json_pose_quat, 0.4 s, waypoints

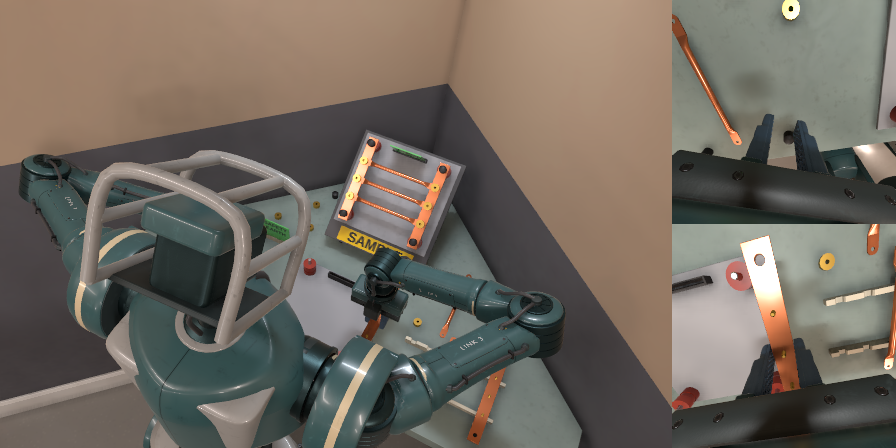R 354 -130 86, 0 0 -100, 0 -100 0, 25. L 297 266 68, 1 0 -100, -40 -92 0, 26. Base. Camera -228 -315 1178, 56 28 -78, 47 -88 2
{"right": {"position": [0.354, -0.130, 0.086], "rotation": [0.002, -1.000, -0.001, -0.002], "gripper": 0.025}, "left": {"position": [0.297, 0.266, 0.068], "rotation": [0.001, 0.979, -0.205, 0.004], "gripper": 0.026}, "base": [0.000, 0.000, 0.000]}

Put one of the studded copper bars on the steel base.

{"right": {"position": [0.366, 0.017, 0.089], "rotation": [0.005, -1.000, -0.001, 0.000], "gripper": 0.000}, "left": {"position": [0.319, 0.365, 0.049], "rotation": [-0.003, 0.999, 0.051, 0.003]}}
